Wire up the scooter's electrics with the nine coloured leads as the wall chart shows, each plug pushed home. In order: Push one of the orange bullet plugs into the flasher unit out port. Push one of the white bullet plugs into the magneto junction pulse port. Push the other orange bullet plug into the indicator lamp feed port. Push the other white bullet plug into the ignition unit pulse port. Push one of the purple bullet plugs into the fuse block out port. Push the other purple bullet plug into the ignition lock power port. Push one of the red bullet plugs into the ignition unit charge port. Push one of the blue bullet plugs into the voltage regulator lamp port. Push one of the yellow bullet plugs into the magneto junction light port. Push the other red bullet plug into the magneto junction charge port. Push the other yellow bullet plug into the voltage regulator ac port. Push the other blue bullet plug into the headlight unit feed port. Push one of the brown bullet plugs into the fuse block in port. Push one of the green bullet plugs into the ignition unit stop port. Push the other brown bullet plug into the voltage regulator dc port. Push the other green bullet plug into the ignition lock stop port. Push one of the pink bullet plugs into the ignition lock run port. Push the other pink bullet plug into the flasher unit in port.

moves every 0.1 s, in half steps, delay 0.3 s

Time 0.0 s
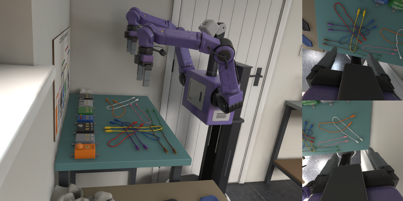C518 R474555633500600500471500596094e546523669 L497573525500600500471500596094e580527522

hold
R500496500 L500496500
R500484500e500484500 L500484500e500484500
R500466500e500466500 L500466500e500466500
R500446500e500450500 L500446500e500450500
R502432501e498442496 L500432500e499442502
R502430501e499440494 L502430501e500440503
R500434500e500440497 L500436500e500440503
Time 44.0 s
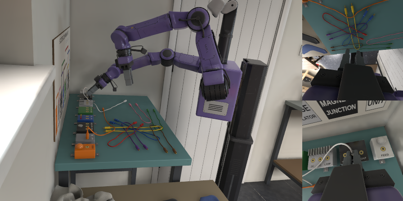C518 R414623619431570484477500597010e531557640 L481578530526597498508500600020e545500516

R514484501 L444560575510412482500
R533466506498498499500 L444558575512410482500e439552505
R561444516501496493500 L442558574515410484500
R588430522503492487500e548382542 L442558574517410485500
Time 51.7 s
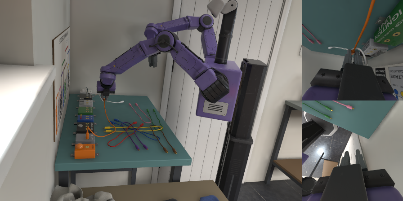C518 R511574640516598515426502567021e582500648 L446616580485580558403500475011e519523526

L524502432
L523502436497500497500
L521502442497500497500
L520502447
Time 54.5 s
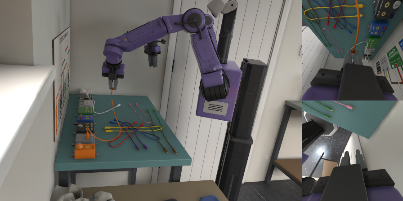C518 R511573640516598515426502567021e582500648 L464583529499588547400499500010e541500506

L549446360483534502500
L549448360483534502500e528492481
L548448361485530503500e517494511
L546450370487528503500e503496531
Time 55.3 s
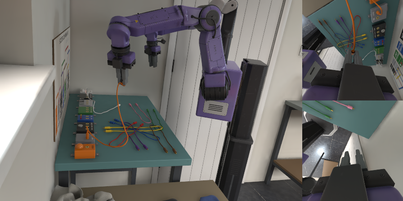C518 R511573639516598515426502567021e582500648 L478565487510595531406499533010e551496497

L496570476476514511500
L491592482463518517500
L489602486455522523500
L485604483450524526500
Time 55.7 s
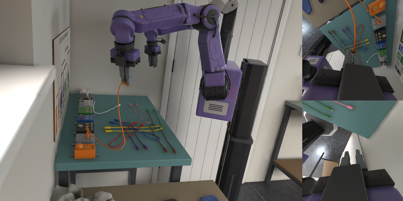C518 R511573639515598515426502567021e582500648 L482563475511596526408499540010e550496499

L480604481449526531500
L471602476448528532500
L458594476448528535500
L442586476450528536500
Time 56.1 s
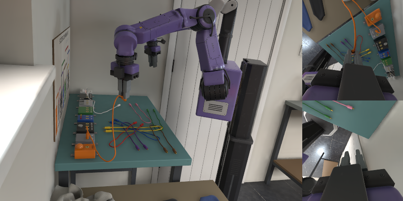C518 R511574640516598515426502567021e582500648 L480578473502600506413499549010e549497509

L422568478452528541500
L407556478452530543500
L401550479453530545500
L404552479456528544500
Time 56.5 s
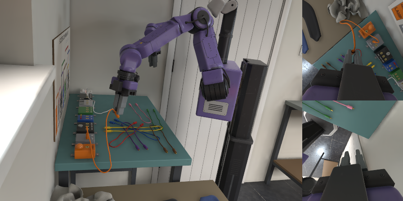C518 R511573640515598515426502567021e582500648 L475593469484597480421500561010e546500519

L419562483460526542500
L436570484468522539500
L458572489477516528500
L474566491488510518500e443534469
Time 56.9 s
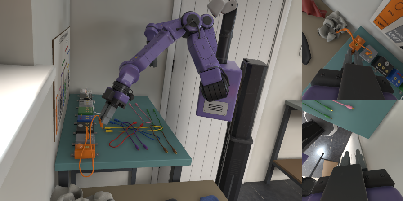C518 R511573640515598515426502567021e582500648 L460602466460583462431500573010e538505523

L485554493e459528474
L491540495e471520479
Le483512489
hold
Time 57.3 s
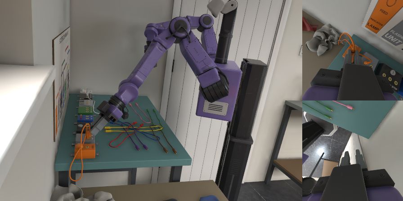C518 R511573639515598515426502567021e582500648 L452613464443569456439500579010e528512521

hold
hold
hold
L500504500504500495500
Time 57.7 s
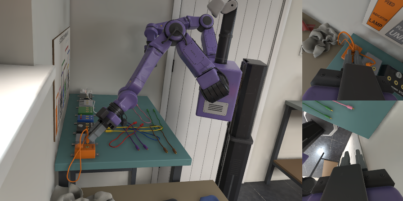C518 R511573639515598515426502567021e582500648 L451618463441568456440500580010e524514518

L500508500505500491500
L500512500505500491500
L500516500
L500518500503500497500
L502518501
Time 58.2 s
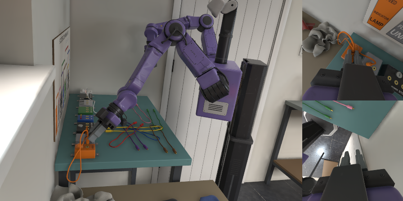C518 R511574640516598515426502567021e582500648 L451619463443570457440500580010e524514518

hold
L502512501
hold
hold
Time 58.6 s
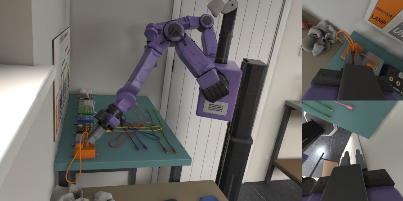C518 R511573640515598515426502567021e582500648 L451620463444571457439500580010e523515517

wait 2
L502514501
L502520501
L502528501
L502534501
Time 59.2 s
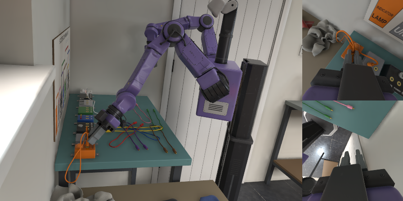C518 R511573640515598515426502567021e582500648 L451621463444571457439500580010e522515517

L502534501
hold
hold
hold
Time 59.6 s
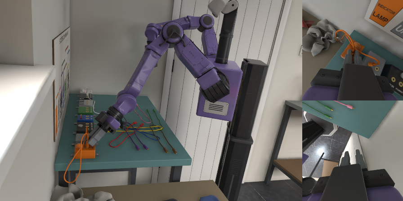C518 R511573640515598515426501567021e582500648 L451623463443570457439500579010e521517517

hold
L502514501
L500504500
L500502500
hold
L502502501
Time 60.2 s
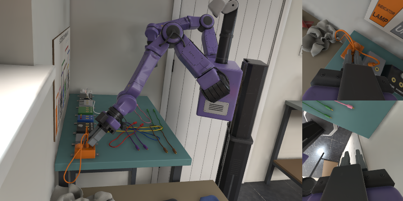C518 R511573640515598515426501567021e582500648 L451623463442569456439499579010e521517517

L502502501501500498510
L502502501501500498506
hold
L500500500500500500500
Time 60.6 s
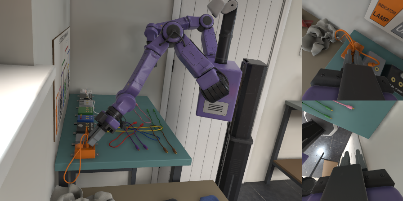C518 R511573640515598515426502567021e582500648 L451623463444571458439500580010e521516516

L502496501
L511484509
L523466519498500499500
L539440532502500494500
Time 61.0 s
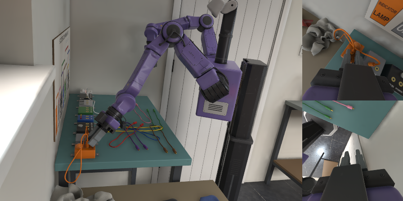C518 R511573640515598515426502567021e582500648 L451623463445572458439500580016e521516516

L550418540507500488500
L554396541514500483500
L551386539518500478504
L543390530518500478500
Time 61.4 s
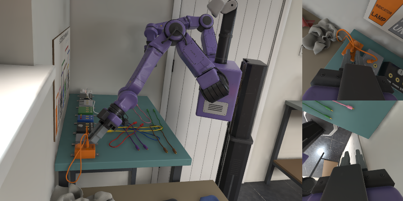C518 R510573639516598515426502567021e582500648 L453619465445572458440500580016e525513519

L534404522514500480500
L521434515509500486500
hold
hold
